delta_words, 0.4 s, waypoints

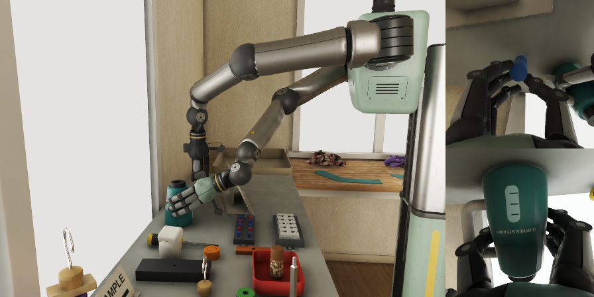R -152 365 1048, -88 45 12, -13 0 -99, 72, tips 0 -47 145, 23 46 146, 0 43 147, -23 36 146. L -87 321 1187, 1 100 8, -12 8 -99, 16, tips 0 15 143, 23 -19 147, 0 -19 147, -23 -3 141. Base. Camera 436, 0 17 99, 100 0 0

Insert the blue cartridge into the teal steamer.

R right 0 tipaway 0 close 15t500542489i500470495m500472495r500483497 L left 1 up 13 near 1 tipaway 0 close 15t500477488i500521491m500521492r500501500 B500500500
